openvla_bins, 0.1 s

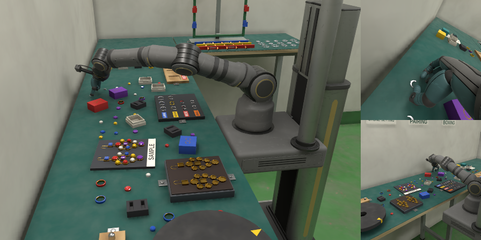R -351 -105 1327, -34 85 41, -3 -45 89, 11, tips 14 23 91, 14 56 92, 6 37 63. Base. Camera 504, 0 -90 -45

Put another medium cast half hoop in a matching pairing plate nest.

127 129 128 128 128 128 34 128 128 128 128 128 128 128 128 128 128 128 128
